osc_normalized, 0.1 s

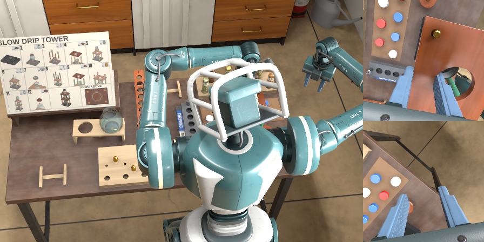R 438 -418 220, -1 0 -100, -58 -81 0, 44. L 367 -117 294, 0 0 -100, -100 -1 0, 30. Base. Camera -739 278 1708, 58 -9 -81, -12 -99 3

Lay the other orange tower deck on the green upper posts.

[0.000, 0.000, 0.000, 0.000, 0.000, 0.000, 0.20, 0.000, 0.000, -0.003, 0.001, -0.004, 0.000, 0.15, 0.000, 0.000, 0.000]
